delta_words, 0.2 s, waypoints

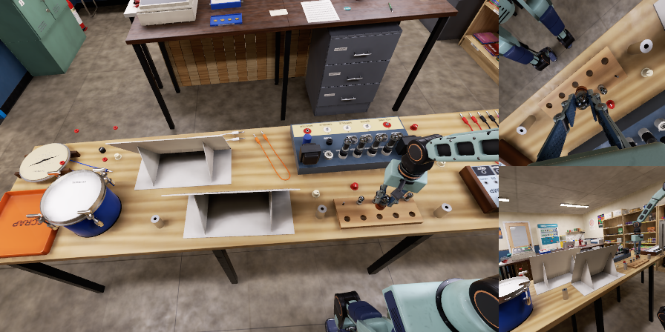R 414 814 410, 0 100 2, -93 -1 36, 27. Base. Camera 945, -5 82 57, 100 6 0

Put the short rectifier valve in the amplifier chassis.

R left 56 up 25 away 79 cw 1 close 10 B500500500
